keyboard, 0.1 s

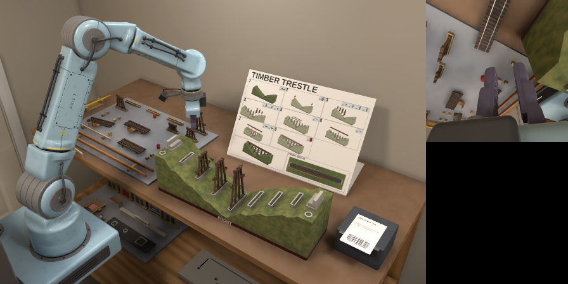R -76 696 1173, 0 100 0, 7 0 -100, 18. Base. Camera 851, -1 55 83, 100 2 0

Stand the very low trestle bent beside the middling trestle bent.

> a3 f7 w21 e6
